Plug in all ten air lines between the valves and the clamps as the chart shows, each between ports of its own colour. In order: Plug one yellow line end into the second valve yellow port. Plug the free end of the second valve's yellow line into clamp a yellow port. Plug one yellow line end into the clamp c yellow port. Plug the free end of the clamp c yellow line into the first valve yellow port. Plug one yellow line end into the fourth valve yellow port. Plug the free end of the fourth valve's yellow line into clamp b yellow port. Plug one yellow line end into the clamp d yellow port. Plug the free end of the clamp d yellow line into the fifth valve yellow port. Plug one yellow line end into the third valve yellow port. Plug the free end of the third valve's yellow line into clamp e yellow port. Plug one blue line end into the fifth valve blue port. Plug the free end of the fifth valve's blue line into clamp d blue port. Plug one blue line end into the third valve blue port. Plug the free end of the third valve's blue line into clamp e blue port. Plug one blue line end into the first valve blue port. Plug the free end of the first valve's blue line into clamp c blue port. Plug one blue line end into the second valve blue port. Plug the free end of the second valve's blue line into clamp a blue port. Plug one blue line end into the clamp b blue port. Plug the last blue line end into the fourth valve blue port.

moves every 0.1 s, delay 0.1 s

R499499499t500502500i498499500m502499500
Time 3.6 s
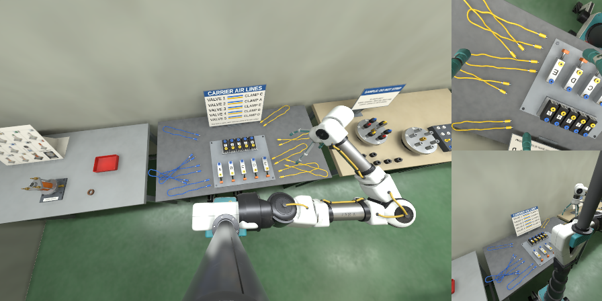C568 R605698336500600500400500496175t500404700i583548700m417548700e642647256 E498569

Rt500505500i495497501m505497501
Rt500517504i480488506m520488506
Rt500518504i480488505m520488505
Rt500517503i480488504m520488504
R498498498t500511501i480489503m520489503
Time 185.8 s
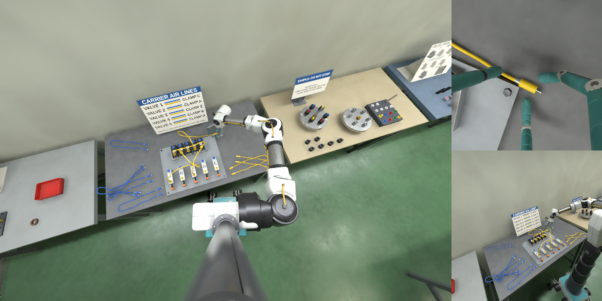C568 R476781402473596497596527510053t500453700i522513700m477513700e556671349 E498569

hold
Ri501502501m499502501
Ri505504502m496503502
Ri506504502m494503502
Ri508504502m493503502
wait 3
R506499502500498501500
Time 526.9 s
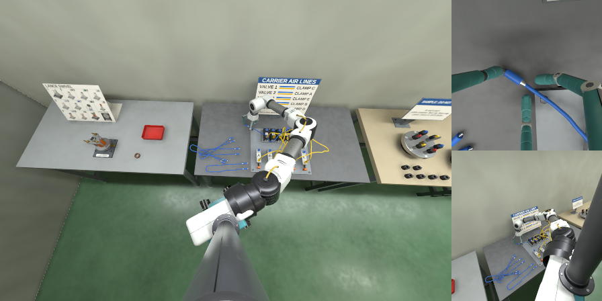C568 R546779416497600502581503441045t500453700i518510699m483510699e595669347 E472569

Ri493496500m508496500
Ri492496499m509495498
Ri492496498m508495498
Ri493496499
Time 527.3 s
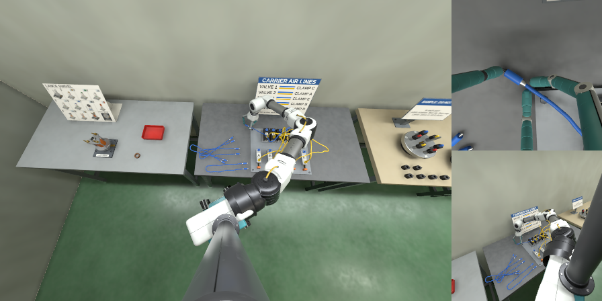C568 R546779416497600502581503441031t500453700i509505699m492505699e595669347 E472569

hold
hold
Ri495499498
hold
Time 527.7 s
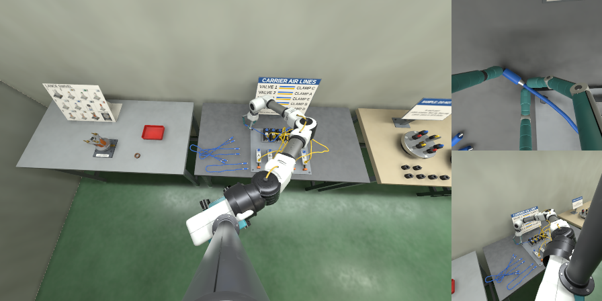C568 R546779416497600502581503441029t500453700i507502700m491503699e595669347 E472569

hold
R496494498501498502500
R492490497503495503500
R485490495504491506500
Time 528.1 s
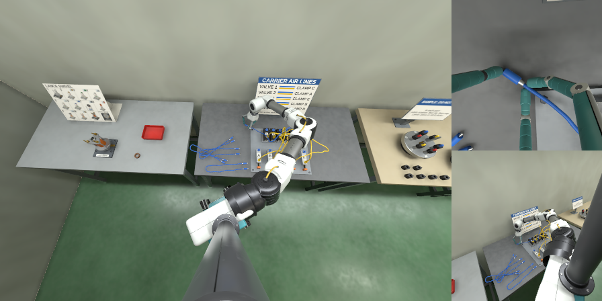C568 R546779416497600502581504441030t500453700i508503699m492503699e595669347 E472569

R479493494505488507500
R475497493505486509500
R473498494506485510500
R475500494505486510500
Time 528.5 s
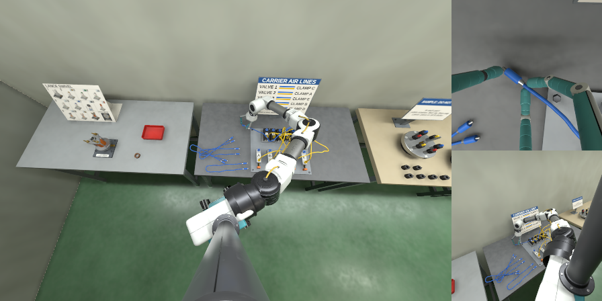C568 R538776415487599507588515454029t500453700i507503699m492503699e598668345 E472569

R478501494504487509500
R484507495502491507500
R489511497501494504500
R494509498
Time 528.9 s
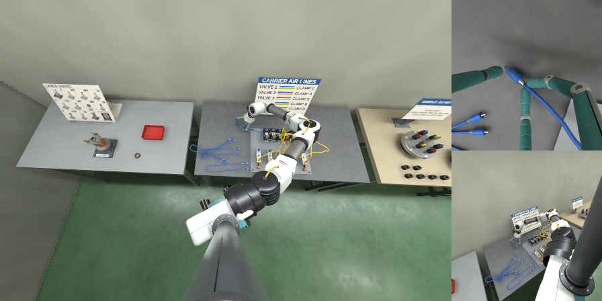C568 R530778414476597508591525468029t500453700i508503699m492503699e598670344 E472569

R497504498501499501500
hold
hold
hold
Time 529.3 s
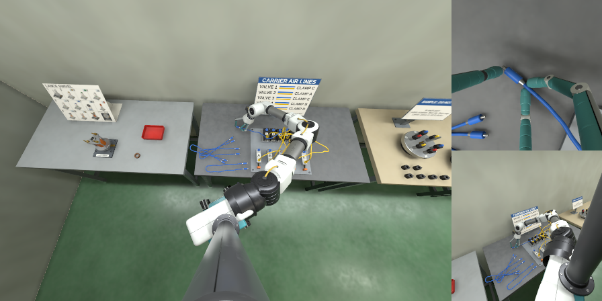C568 R529780413475596509591527470029t500453700i507503699m492502699e598671344 E472569

Ri505505500m495505500
hold
Ri506505500m494505500
Ri506504500m494504500
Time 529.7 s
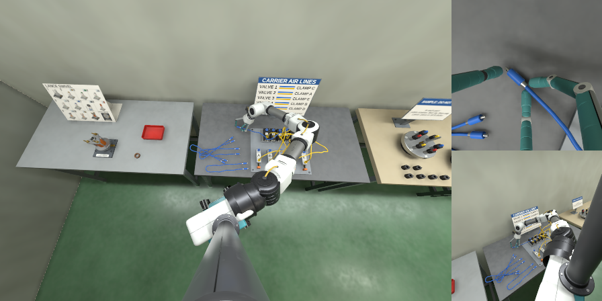C568 R529780413475596509591527470037t500453700i512507699m487507699e598671344 E472569

hold
hold
hold
hold
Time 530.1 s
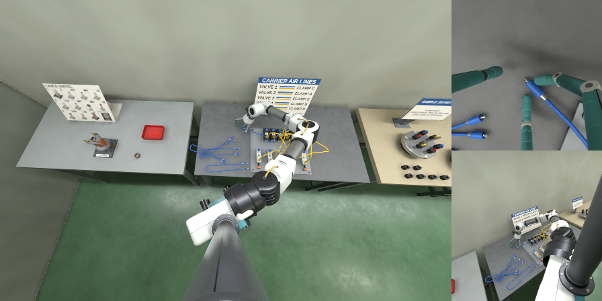C568 R529780413475596509591527469045t500453700i517510699m482510699e598671344 E472569

hold
R500492498
R501486499500500499500
R505483500499500496500
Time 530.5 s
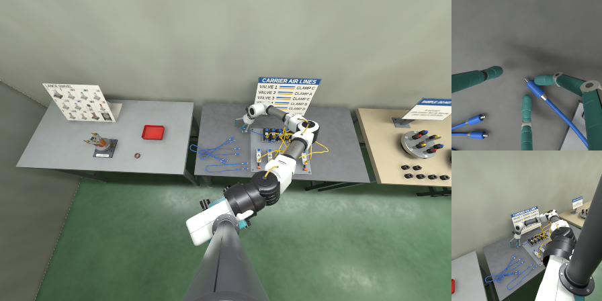C568 R529780413475596509591527469045t500453700i517510699m482510699e598671344 E472569

R508485501497500493500
R512489501496500490500
R514491502496500488500
R514494502496500488500
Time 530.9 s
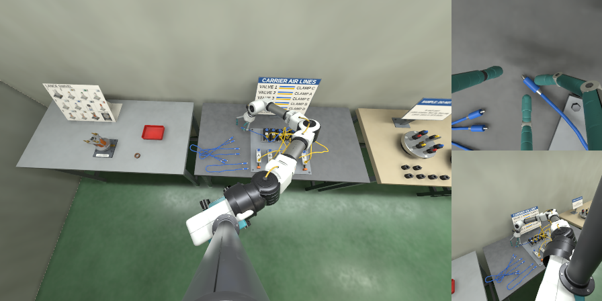C568 R533775414483598506593518469045t500453700i517510699m482510699e597668346 E472569

R513494502497500489500e488497510
Re491497508
hold
hold
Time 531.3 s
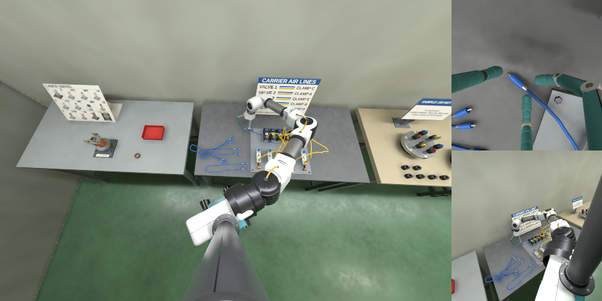C568 R538774415494600502595507469045t500453700i517510699m482510699e594667348 E472569

hold
hold
Ri504502500m496502500
hold
hold
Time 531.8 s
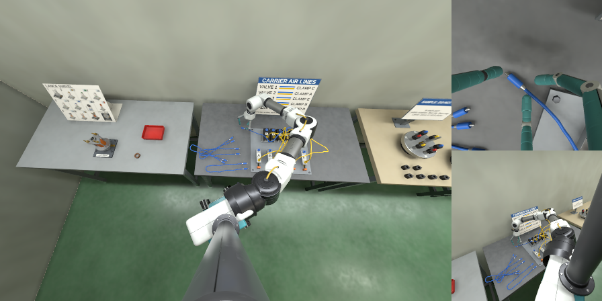C568 R538774415494600502595506468048t500453700i519511699m480511699e594667348 E472569

hold
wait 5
R501502496499503499500
R501505493499505499500
R502508490499507499500
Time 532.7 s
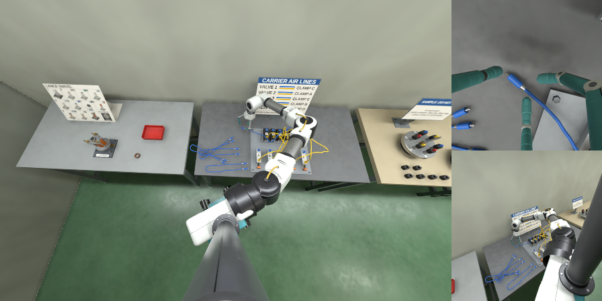C568 R538774415494600502594506468051t500453700i521512699m479512699e594667348 E472569

R501509490500507499500
R502509490499507498500
R501509491499506498500
R500508493499505499500
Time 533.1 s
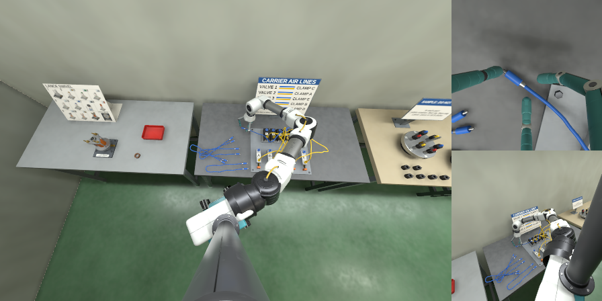C568 R539778411496600501591504459051t500453700i521512699m479512699e594668348 E472569

R499506496
R498503498
R498501498
hold
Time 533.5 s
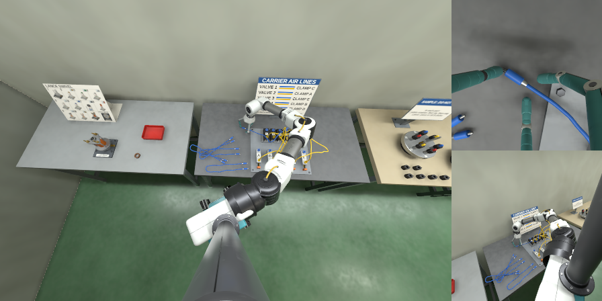C568 R539780411497600501590503456051t500453700i521512699m479512699e594669348 E472569

hold
hold
Ri499499500m502499500
Ri496497502m505498502
hold
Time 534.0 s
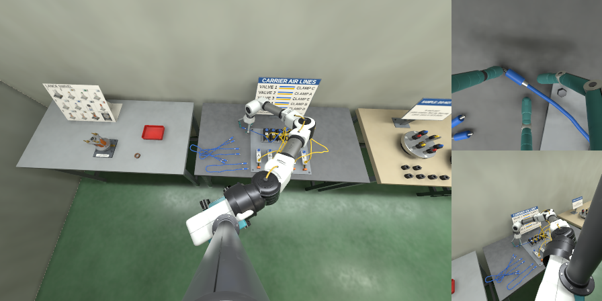C568 R539780410497600501590503456050t500453700i521512699m479512699e594669348 E472569

R500498499i495497501m505497501
Ri492496499m507495499
Ri492496499m508495499
Ri492496499m508496499
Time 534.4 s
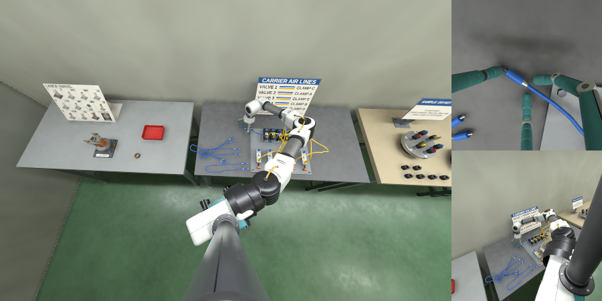C568 R539780410497600501590503456040t500453700i514508701m486508701e594669348 E472569

Ri495497499m506497499
hold
hold
hold
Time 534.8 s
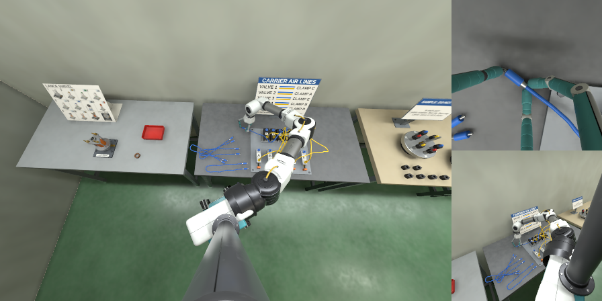C568 R539780410497600501590503456029t500453700i507504700m493504700e594669348 E472569

R499499498500500499500
R499499498500500498500i498499500
hold
R499498499500500498500
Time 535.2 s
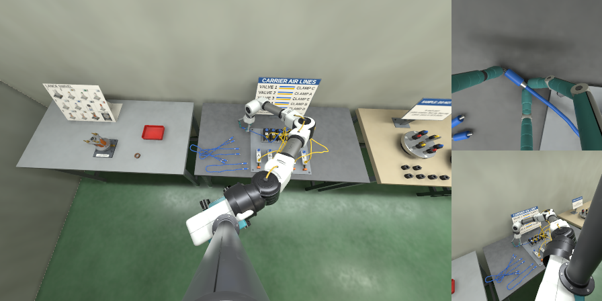C568 R539780410498600501590502456029t500453700i507504700m493504700e593669348 E472569

hold
hold
hold
Ri504503499m496503499
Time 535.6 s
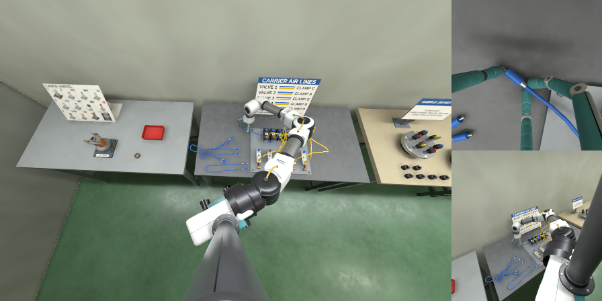C568 R539780410499600501590501456029t500453700i507504700m493504700e593669349 E472569

hold
Ri505503499m495503499
Ri506503500m493504500
R499499498i507504500m493504501
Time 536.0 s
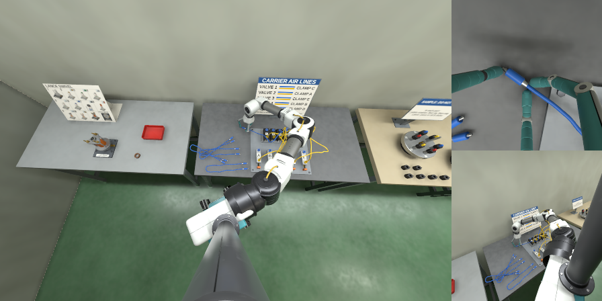C568 R539780411499600501590501456036t500453700i511507699m489507699e593669349 E472569

Ri507504501m492505501
Ri506504501
Ri504502500
hold
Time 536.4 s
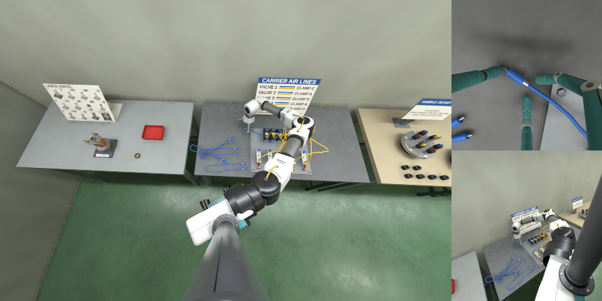C568 R539781410499600501590501456049t500453700i520512700m480512700e593669349 E472569

Rm499500500
hold
hold
R500494499
R500489499501500501500
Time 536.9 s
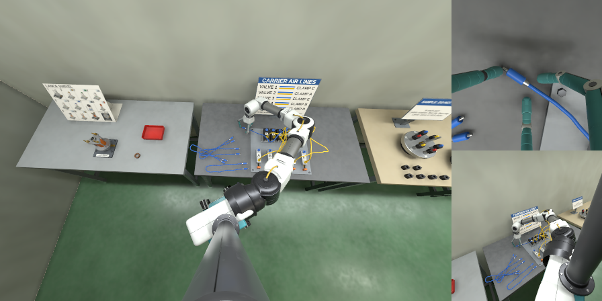C568 R539781410499600501590501456051t500453700i521512699m479512700e593669349 E472569

R501486499501500502500
R501486498
R500490498
hold
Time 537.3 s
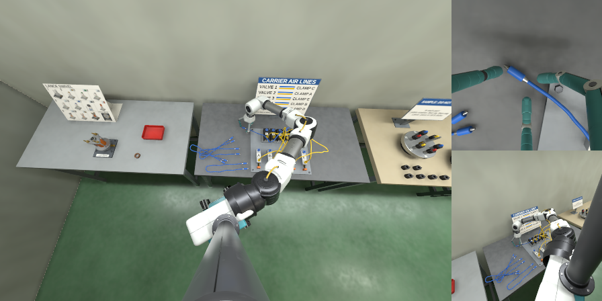C568 R539776411498600501590503456051t500453700i521512699m479512700e595668348 E472569

R499497499
hold
hold
Ri496498500m504498500
hold
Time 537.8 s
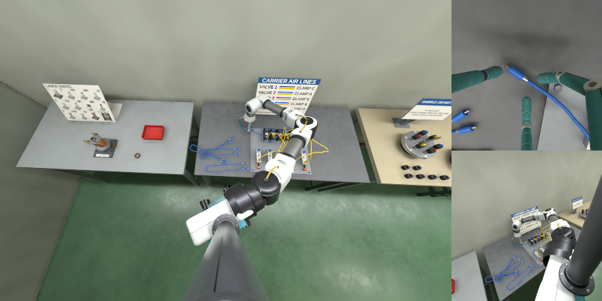C568 R539776411498600501590503456051t500453700i521512699m479512700e595667348 E472569

hold
hold
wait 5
R502502498500501501500
R504505499500502501500
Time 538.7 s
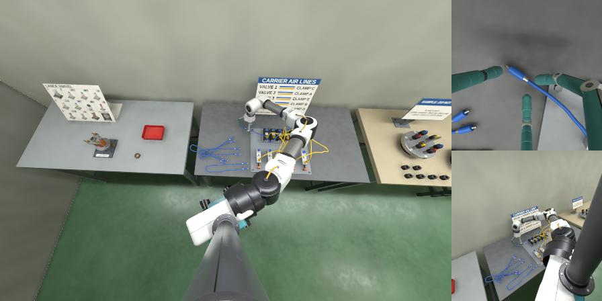C568 R539776411497600501590503456045t500453700i517510699m483510700e595667347 E472569

R505508500
R504508500501502501500
R502507499
R500505499
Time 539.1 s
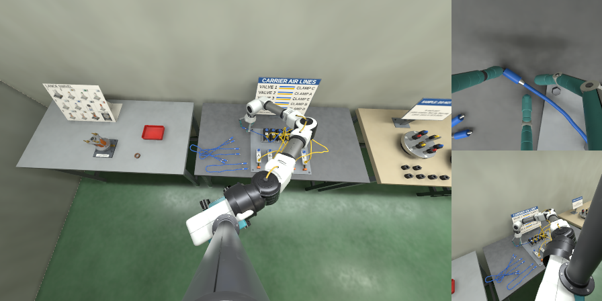C568 R541779411496600502589504454045t500453700i517510699m483510700e595669347 E472569

R499502499500501500500
hold
hold
Rt500500499
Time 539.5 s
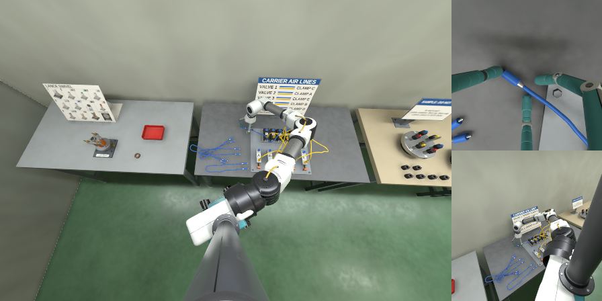C568 R541780411496600502588504453045t500453700i517510699m483510700e595669347 E472569

R500499498
hold
Ri495497501m505497501
Rt500500501
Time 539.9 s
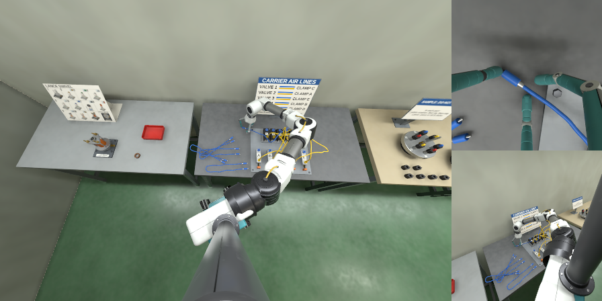C568 R541780411496600502588504453045t500453699i517510699m483510700e595669347 E472569

Rt500501502i495497501m506497501
Ri493496499m507496499
Ri493496499m507496499
Rt500502500
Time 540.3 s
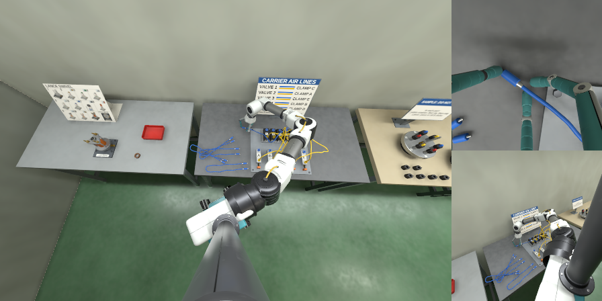C568 R541780411496600502588504453031t500453701i508504700m492505700e595669347 E472569

Rt500503499
Rt500502498
Rt500500498
Rt500497498
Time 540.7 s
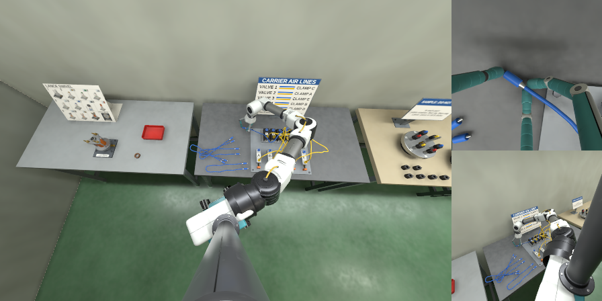C568 R541780411496600502588504453026t500455699i506503700m494504700e595669347 E472569

Rt500498500
Rt500499501
hold
hold
R500498499502500502500
